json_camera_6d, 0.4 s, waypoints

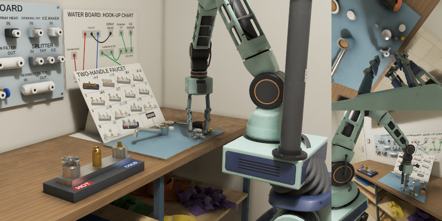R 126 51 1631, 0 98 21, 98 -5 20, 52. Base. Camera 467, 1 -98 -21
{"arm": {"position": [0.126, 0.051, 1.631], "rotation": [-0.203, -0.207, 0.957, 0.979, -0.046, 0.198], "gripper": 0.052}, "base": [0.000, 0.000, 0.000]}

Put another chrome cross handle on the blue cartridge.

{"arm": {"position": [0.125, 0.087, 1.639], "rotation": [-0.179, -0.206, 0.962, 0.984, -0.037, 0.176], "gripper": 0.052}, "base": [0.000, 0.000, 0.000]}
